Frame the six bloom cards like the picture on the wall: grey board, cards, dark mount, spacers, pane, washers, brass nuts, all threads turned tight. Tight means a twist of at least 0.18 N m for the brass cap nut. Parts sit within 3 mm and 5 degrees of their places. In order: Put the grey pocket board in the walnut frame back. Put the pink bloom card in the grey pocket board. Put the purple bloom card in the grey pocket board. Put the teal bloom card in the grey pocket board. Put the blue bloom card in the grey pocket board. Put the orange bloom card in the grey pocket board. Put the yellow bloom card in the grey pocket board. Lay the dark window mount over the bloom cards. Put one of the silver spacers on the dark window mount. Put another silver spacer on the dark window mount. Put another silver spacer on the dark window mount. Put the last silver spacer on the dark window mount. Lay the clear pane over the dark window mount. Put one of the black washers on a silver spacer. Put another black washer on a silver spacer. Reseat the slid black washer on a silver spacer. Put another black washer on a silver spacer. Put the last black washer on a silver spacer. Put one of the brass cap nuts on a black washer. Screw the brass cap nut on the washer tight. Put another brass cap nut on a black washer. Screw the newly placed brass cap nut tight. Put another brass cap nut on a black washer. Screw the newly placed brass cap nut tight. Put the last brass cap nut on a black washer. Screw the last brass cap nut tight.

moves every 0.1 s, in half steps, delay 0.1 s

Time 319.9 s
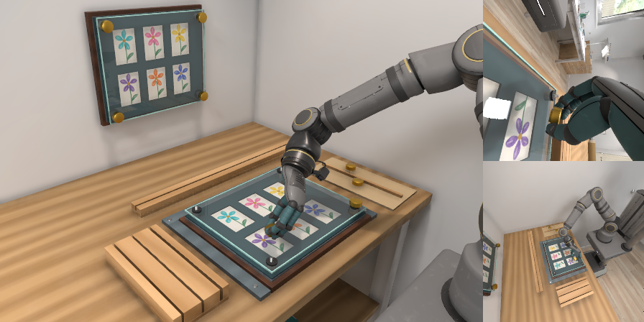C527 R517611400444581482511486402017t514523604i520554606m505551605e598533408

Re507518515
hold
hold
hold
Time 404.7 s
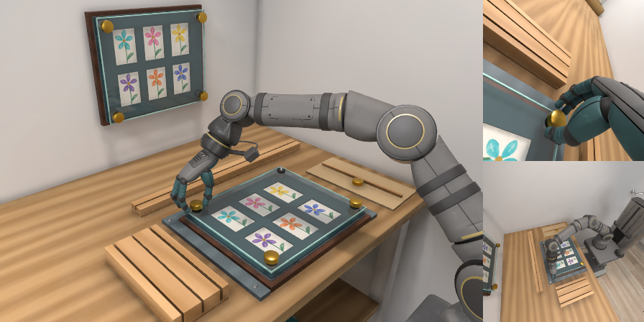C527 R479613424500600501418501443029t513518605i520560605m505560605e566568402

hold
R504504500499484498500
hold
R503500501
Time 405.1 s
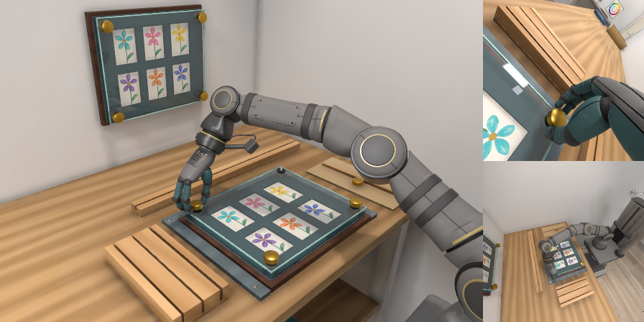C527 R479614424500600501430500429028t513519605i520560605m505560605e561574403

hold
Rt500501500i500499500
Rt500505500i500494500m500496500
R500500500500502500500t500505500
R500498500500524500500m500496500
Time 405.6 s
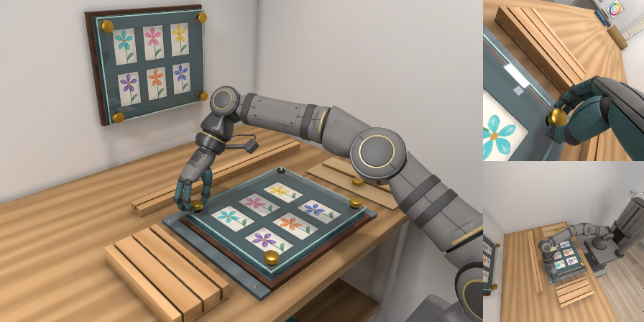C527 R479614424500600500430501429022t513521605i521556606m505557605e561574403

R500498500500560500500t500503499m500500499
R502498499500594500500t501509498i499497499m500498499
R503500501500616500500t501513496i499495498m500497498
R504500500501628502500t503514496i499495498m500496499
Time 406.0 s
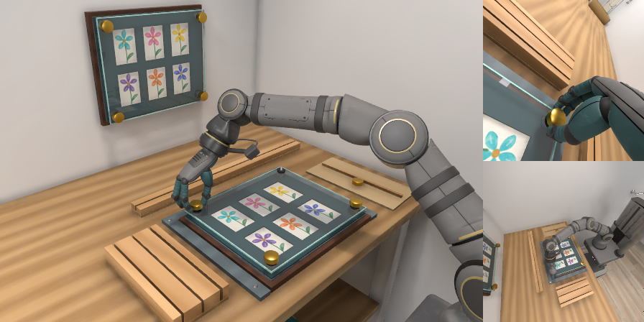C527 R479614424501600501407501464020t511522604i520554605m505555604e570561399

R504502500501632502500t504514496
R502500499501628502500t505513497i499495499
R502498499500620504500t505512497i499494498
R501498497500614504500
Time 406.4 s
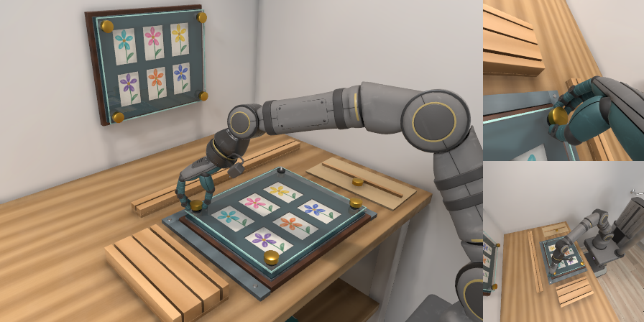C527 R479614424502600500406502534018t510524604i520555605m505555604e572549383

R499498498502614503500t505511497
R499498498501618502500
R499498498503624501500
R498498501503630501500
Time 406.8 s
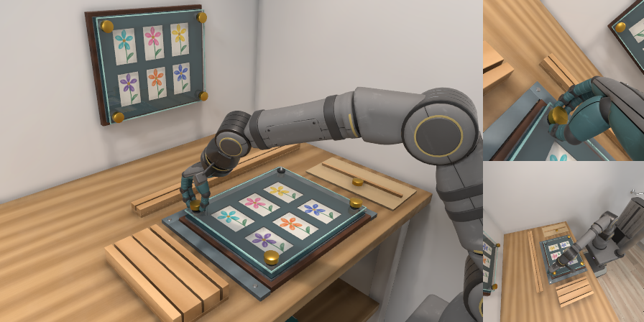C527 R480614424500600498438501578018t511525604i521556605m505555604e568548374

R498496501504634500500
R497496499504634500500
R497496499504628500500
R499498498503614498500t505512497m500497499
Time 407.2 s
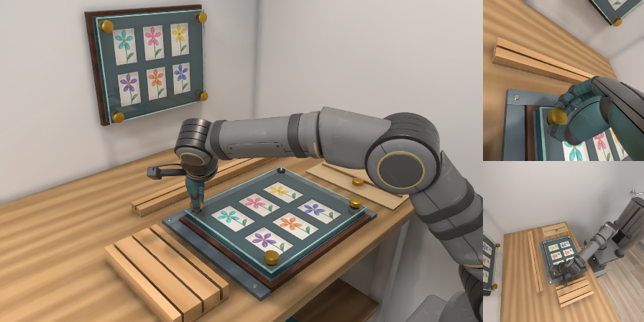C527 R479614424499600499515501599019t511523604i521555605m505555604e551560369

R499498498503578498500
hold
hold
hold
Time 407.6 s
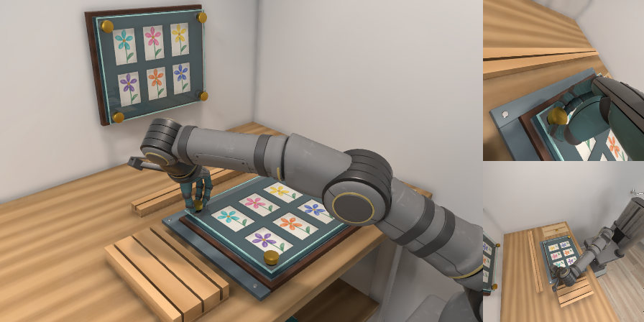C527 R479614424500600500547500589018t511524604i521555605m505555604e543571371

R500498500
Rt506511497m500496498
R501498502500478500500t503505499i499497499m500498499
R501498502500444500500t499500500i500501500m500501500
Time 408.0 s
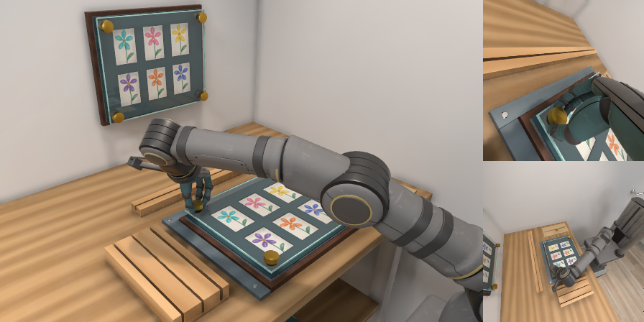C527 R479614424500600501546499589019t512523604i520555605m505555604e543571371

R500498500500412500500t499499500
R500498500499388498500t500499500i500502500m500502500
R502500499499374498500t500499500i500502500m500502500
R502500499500368500500m500502500
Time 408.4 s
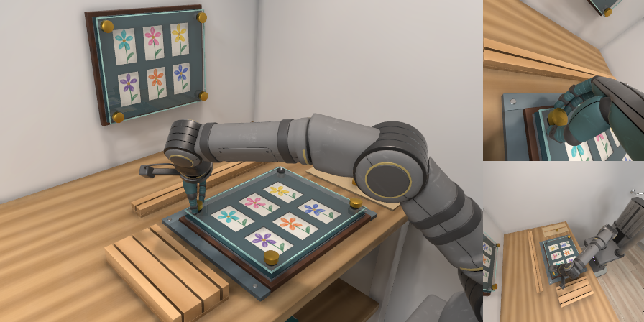C527 R479614424500600500502500600023t512521604i520557605m505557604e552559368

R502498499500368500500m500501500
R502498499501374502500t500499499
R501498502501380502500t500499500m500501500
R499498503501386502500
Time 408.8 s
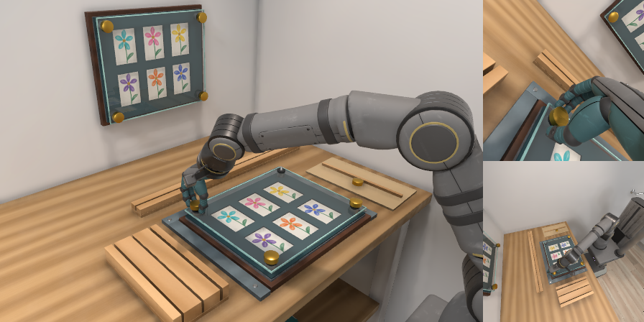C527 R479615423501600500429501570026t512520604i520558605m505559604e568548374

R499496503499388503500
R499496503498384501500
R498496504498378501500
R498494504497372502500m500500501e503570611
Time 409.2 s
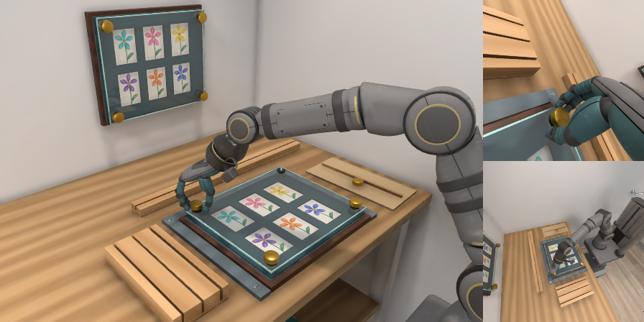C527 R479615423502600501401502514027t512519604i520558605m505559604e573551387

R499494503498370504500t501500500i500501500
R500494504495372503500
R501496506497380502500
R503502505496414500500
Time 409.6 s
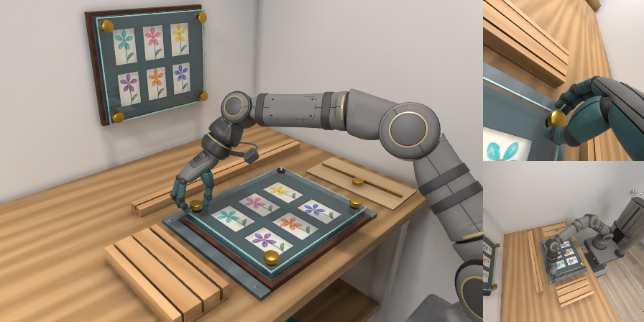C527 R478614424500600501416501446029t513518605i521559605m505559605e567566401

R507504503497452499500
R506504501
hold
hold
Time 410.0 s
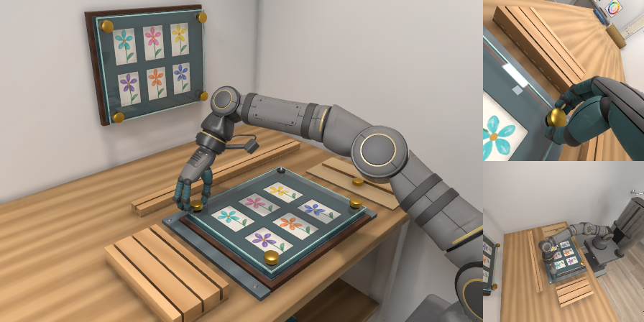C527 R479614424500600500429500429028t513519604i521559605m505559605e561574403

hold
hold
R502498499500502500500t500505500i499496500m500495500
R500498500500508500500
R500498500500540500500t500502500i500496500
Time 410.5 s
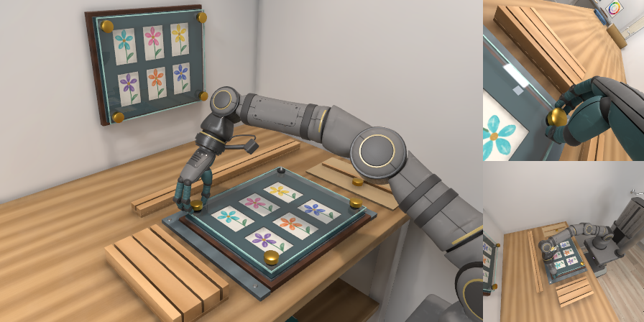C527 R479614424500600500428500430023t513521605i520557605m505556605e561574403

R500500500500578500500t500502499i500501500m500499499
R503500501501608502500t501508499i500499500m500498499
R504500500501624502500t501513497i499497499m500496498
R504500500501628502500t502514496i499495498m500495498
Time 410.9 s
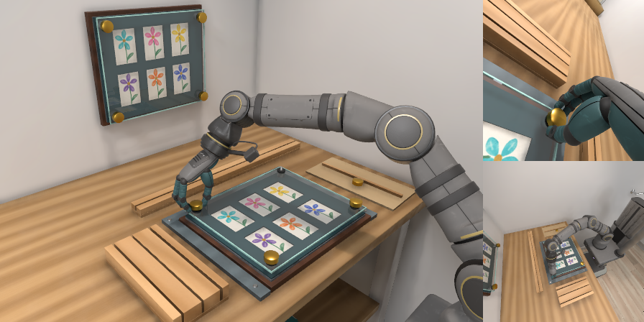C527 R479614424501600501404501473020t511522604i520555605m505554605e572559397

R503500498499628503500t503514496i499495499m500494498
R502498499499622503500
R502498499499616503500
R501498497501610502500t504512497i500494498
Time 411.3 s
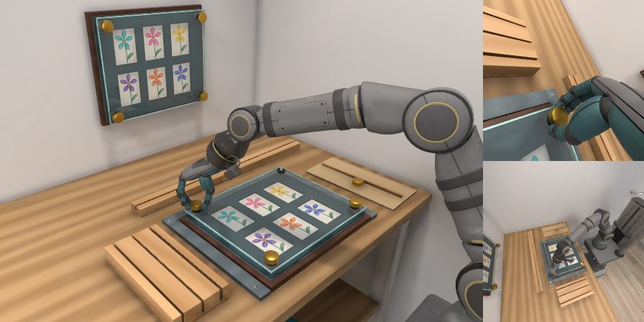C527 R479615424501600500409501541018t510524604i520556605m505554605e572549381

R499498498501610502500
R499498498503618501500
R499498498503624501500
R499496498504630500500
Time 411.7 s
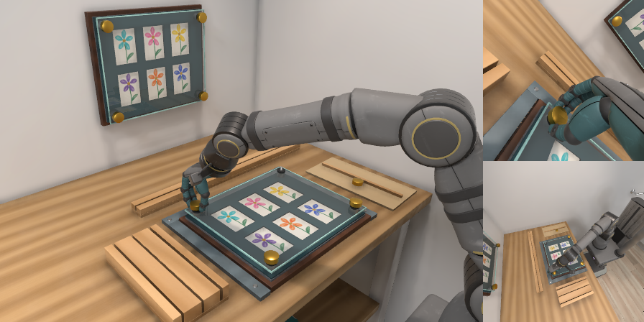C527 R480615424500600498451502587018t511524604i521556605m506554605e564549371

R497496499504632500500
R497496499504634500500
R497496499504628500500
R498498497503592498500
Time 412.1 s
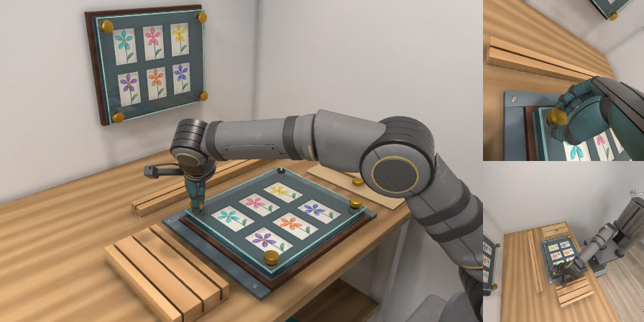C527 R480614424500600499513501599018t511523604i520555604m506553605e553557368

R499498498502552499500
R501498497t506513497
hold
hold
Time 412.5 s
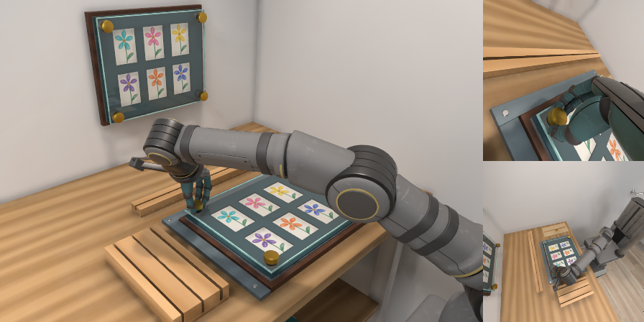C527 R480614424500600500543500590018t511523604i520555604m506554605e544569371

hold
R498498501502460499500t502506499i499497500m500497499
R498498501500420500500t499500500i500499500m500499500
R500498500500386500500t500499500i500501500m500501500
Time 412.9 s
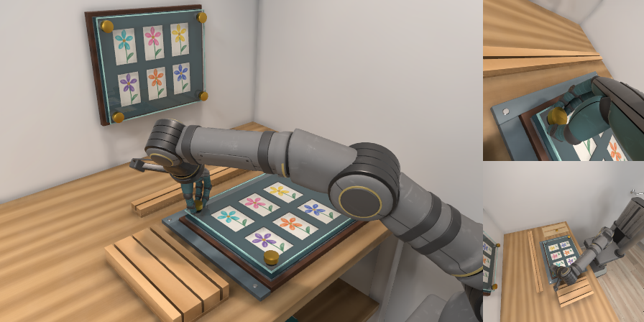C527 R479614424500600500528500596020t511522604i520555605m505554605e548564369

R500500500500372500500t500499500i500502500m500502500
R501500497500368500500t500499500i500503500m500503500
R501500497500368500500
R499498498501374502500
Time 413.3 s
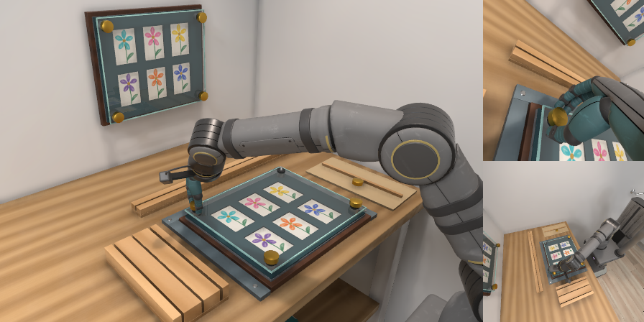C527 R479615424501600499458501591024t511520605i520558605m505557605e562550370

R500496500501380502500i500499500
R499496503501388502500
R499496503501390502500
R499498503501386502500m500499499
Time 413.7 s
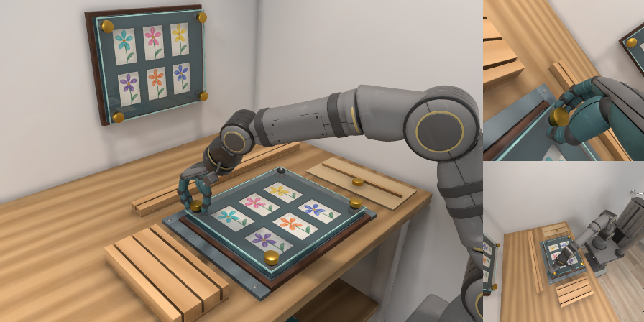C527 R479615424501600500415501553025t511520605i520557605m505558605e569548376

R499496503499380503500
R499496503499372503500e506566609
R499494503499368503500
R500496504497372502500
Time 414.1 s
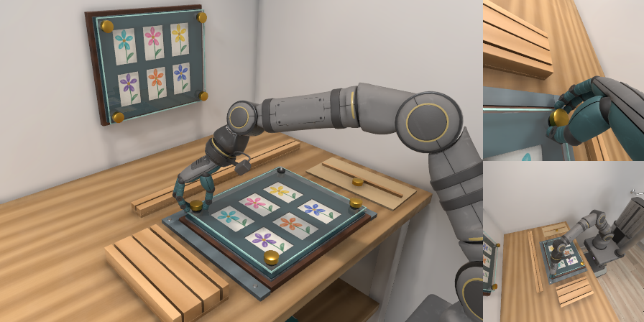C527 R479615423501600501401501489024t511520605i520557605m505557604e573553391

R500496504498378501500t500500499
R502502503498404501500
hold
R507506500499474498500
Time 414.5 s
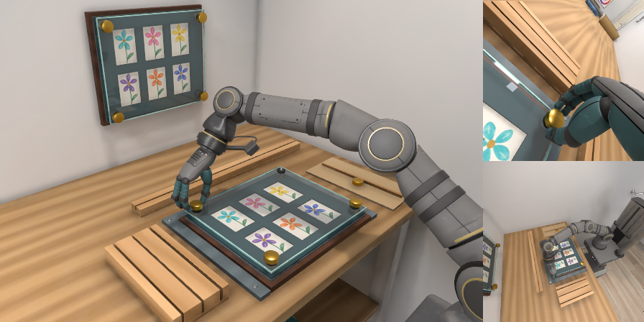C527 R479614424499600501428500431025t511519604i520557605m505557604e562573403

R504502500
Ri500501500m500502500
Rt501500501m500502501
Ri500502501
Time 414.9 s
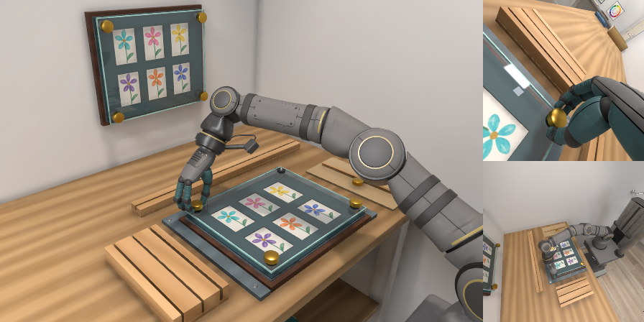C527 R479614424500600500431500428026t511519604i520558605m505559605e560575403

Rt501502501i500498501m500498501
Rt501505500i500496500m500495500
R500500500500510500500t501504499i499498499m500498499
R500498500500542500500t501508498i499497499m500497499
R500498500500578500500t501513497i499495499m500496498
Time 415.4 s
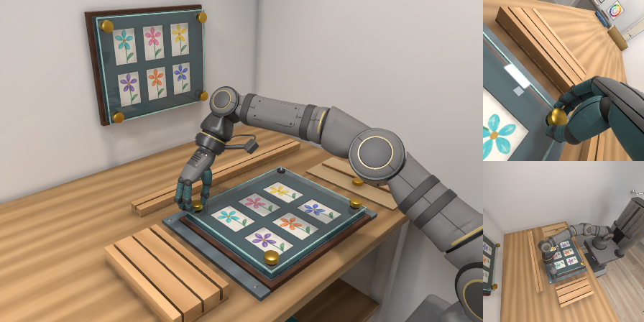C527 R479614424500600500428500430022t512521604i520556605m505556605e562572403

R502498499500606500500t501515496i499494498m500495498
R503500498500622500500
R503500498501630502500t504514496
R503500498501632502500i500495499m500497499
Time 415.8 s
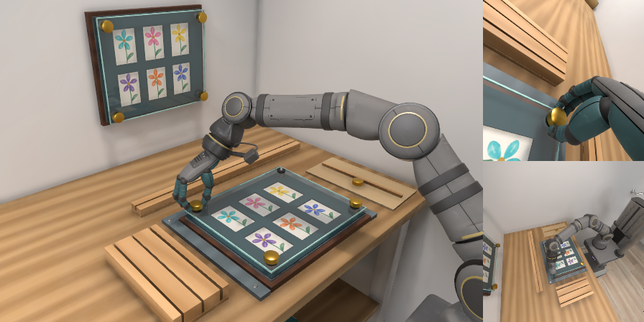C527 R479615424501600500402501480018t509523604i520554604m505554604e573556394

R503500498501626502500m500496499
R502498499499618503500t506513497
R501498497500614504500
R499498498502614503500
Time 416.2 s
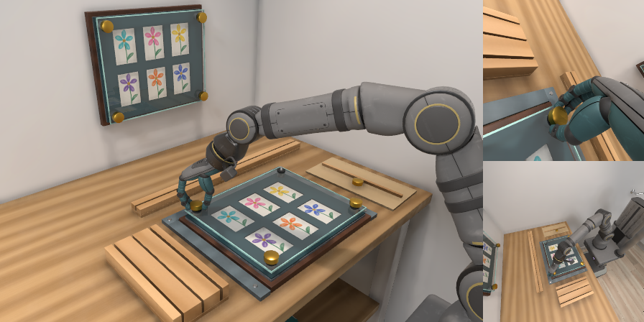C527 R480615424501600499412502547018t510524604i521556605m506555604e570548378

R499498498503620501500
R497498499503628501500
R497498499504634500500
R497498499504636500500
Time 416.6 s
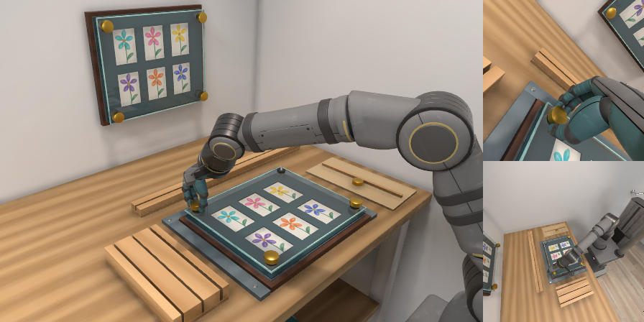C527 R480615424500600498460502592018t511524604i521556605m506554604e561552369

R497498499504632500500
R497498499504624500500
R499498498504596500500
R499500498502560499500
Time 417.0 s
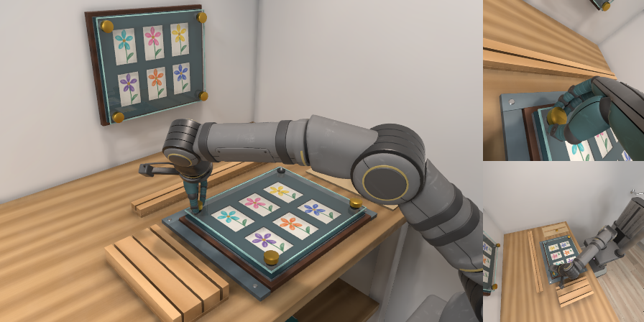C527 R479614424500600500530500595018t511523604i520555605m506554604e546567370

hold
Rt506513496m499495498
hold
hold
